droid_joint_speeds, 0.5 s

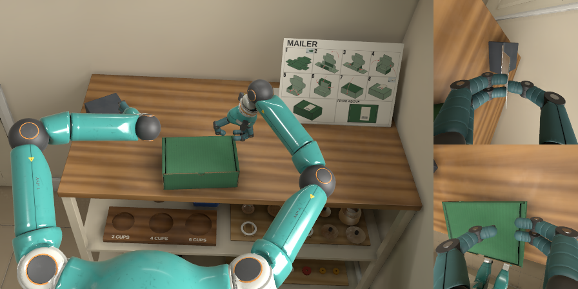R joints 115 64 -57 75 -80 89 -58, 651 -180 122, 14 32 -94, 15 -94 -30, 26, tips 0 -22 129, 12 21 131, -12 21 131. L joints 144 52 -99 101 -119 95 110, 658 150 166, 69 44 -57, 48 30 82, 0, tips 0 9 129, 12 -4 130, -12 -4 130. Torso joints 300. Base. Camera -403 -124 1234, 67 -1 -74, 3 -100 4

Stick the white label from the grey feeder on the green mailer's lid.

[0.00, 0.00, 0.00, 0.00, 0.00, 0.00, 0.00, 0.79, 0.000, 0.000, 0.000, 0.000, 0.000, 0.000, 0.000, 0.000, 0.000, 0.04, -0.40, 0.15, -0.04, 0.02, -0.01, -0.01, 1.00, 0.000, 0.000, 0.000, 0.000, 0.000, 0.000, 0.000, 0.000, 0.000, 0.000, 0.000, 0.000, 0.000]
